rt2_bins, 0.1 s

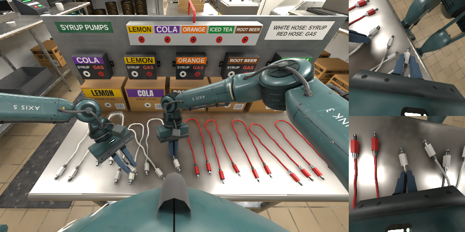R 395 5 17, -40 -1 -92, -34 93 14, 5. L 311 142 85, -36 -44 -82, -76 65 -1, 16. Base. Head 0 46. Camera 110 0 520, 70 0 -72, 0 -100 0

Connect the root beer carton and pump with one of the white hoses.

0 128 128 128 128 128 128 184 127 133 128 128 128 121 255 128 128 128 128 128
